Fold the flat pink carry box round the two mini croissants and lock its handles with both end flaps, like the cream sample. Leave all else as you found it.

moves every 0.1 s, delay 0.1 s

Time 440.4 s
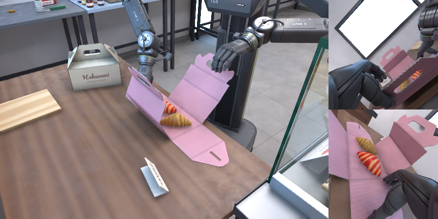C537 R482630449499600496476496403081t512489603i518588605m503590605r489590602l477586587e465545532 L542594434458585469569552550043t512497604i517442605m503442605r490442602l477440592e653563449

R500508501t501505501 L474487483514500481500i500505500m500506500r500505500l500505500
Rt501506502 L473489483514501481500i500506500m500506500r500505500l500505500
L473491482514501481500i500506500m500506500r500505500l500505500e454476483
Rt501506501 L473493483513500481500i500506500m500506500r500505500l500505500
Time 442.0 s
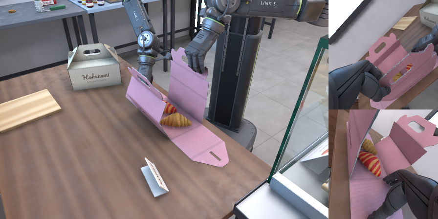C537 R482630449499600497476497403081t513490602i518588605m503590605r489590602l476587586e465545532 L523586420508600505581490557000t513475603i517465603m504465603r490462602l477460592e613547437

hold
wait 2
Lm500504497
hold
hold
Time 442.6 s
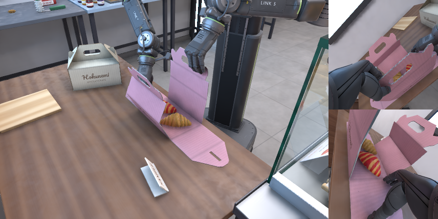C537 R482630449499600497476497403081t513490602i518588605m503590605r489590602l476587586e465545532 L523586420508600505581490557000t513474603i517465603m503464604r490462602l477461592e613547437

Rm501500500
hold
hold
R500507501
hold
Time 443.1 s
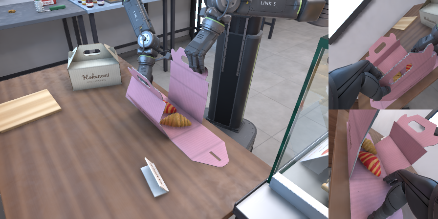C537 R482630449499600497476497403081t513490602i518588605m503590605r489590602l476587586e465545532 L523586420508600505581490557000t513474603i517465603m503464604r490462602l477461592e613547437

hold
R500508501m500499501
hold
hold
hold
Rm500499502
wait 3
Rm501498501
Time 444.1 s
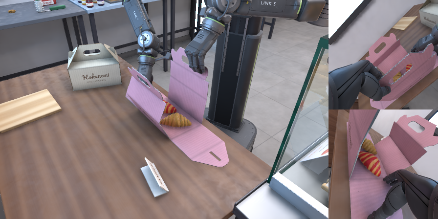C537 R482630449499600497476497403081t513490602i518588605m503590605r489590602l476587586e465545532 L523586420508600505581490557000t513474603i517465603m503464604r490462602l477461592e613547437

hold
Rt500505501
hold
Li498511494m501505497
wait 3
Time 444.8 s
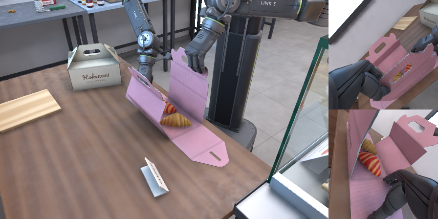C537 R482630449499600497476497403081t513490602i518588605m503590605r489590602l476587586e465545532 L523586420508600505581490557000t513474603i517465603m505464604r490462602l477461592e613547437

Rm500498501
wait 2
L494503496503500496500
L489505492506500492500e475491502
L483508488508500488500
